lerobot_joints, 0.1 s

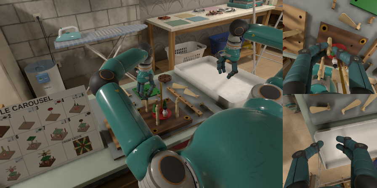R joints 131 121 -71 127 -68 104 -126, 354 -405 202, 12 -8 -99, 95 -29 14, 32, tips 0 -25 145, 12 24 146, -12 24 147. L joints 141 33 -91 72 -66 89 -18, 538 -42 140, 0 2 -100, 9 -100 -2, 8, tips 0 13 145, 12 -12 146, -12 -11 146. Torso joints 346. Base. Camera -108 403 671, 70 -45 -55, -58 -81 -8
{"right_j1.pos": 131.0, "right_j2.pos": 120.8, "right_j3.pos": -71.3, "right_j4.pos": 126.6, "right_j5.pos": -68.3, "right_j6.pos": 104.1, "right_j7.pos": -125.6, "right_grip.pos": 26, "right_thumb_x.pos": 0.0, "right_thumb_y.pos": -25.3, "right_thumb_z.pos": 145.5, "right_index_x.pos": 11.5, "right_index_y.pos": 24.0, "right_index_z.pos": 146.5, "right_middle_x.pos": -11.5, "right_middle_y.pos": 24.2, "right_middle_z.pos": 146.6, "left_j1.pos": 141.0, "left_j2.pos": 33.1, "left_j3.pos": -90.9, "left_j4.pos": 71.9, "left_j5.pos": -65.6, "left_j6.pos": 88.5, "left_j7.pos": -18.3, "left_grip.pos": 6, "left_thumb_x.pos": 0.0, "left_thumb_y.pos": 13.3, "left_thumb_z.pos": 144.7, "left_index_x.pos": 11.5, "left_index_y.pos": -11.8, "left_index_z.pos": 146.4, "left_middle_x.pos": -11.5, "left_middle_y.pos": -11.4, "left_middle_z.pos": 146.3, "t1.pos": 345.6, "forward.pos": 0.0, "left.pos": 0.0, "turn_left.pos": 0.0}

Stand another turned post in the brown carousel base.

{"right_j1.pos": 131.0, "right_j2.pos": 120.8, "right_j3.pos": -71.3, "right_j4.pos": 126.6, "right_j5.pos": -68.3, "right_j6.pos": 104.1, "right_j7.pos": -125.6, "right_grip.pos": 26, "right_thumb_x.pos": 0.0, "right_thumb_y.pos": -25.4, "right_thumb_z.pos": 145.4, "right_index_x.pos": 11.5, "right_index_y.pos": 24.1, "right_index_z.pos": 146.4, "right_middle_x.pos": -11.5, "right_middle_y.pos": 24.7, "right_middle_z.pos": 146.5, "left_j1.pos": 140.4, "left_j2.pos": 33.2, "left_j3.pos": -91.1, "left_j4.pos": 72.4, "left_j5.pos": -66.0, "left_j6.pos": 87.9, "left_j7.pos": -18.1, "left_grip.pos": 0, "left_thumb_x.pos": 0.0, "left_thumb_y.pos": 4.0, "left_thumb_z.pos": 140.3, "left_index_x.pos": 11.5, "left_index_y.pos": -4.3, "left_index_z.pos": 142.8, "left_middle_x.pos": -11.5, "left_middle_y.pos": -5.2, "left_middle_z.pos": 143.4, "t1.pos": 345.6, "forward.pos": 0.0, "left.pos": 0.0, "turn_left.pos": 0.0}
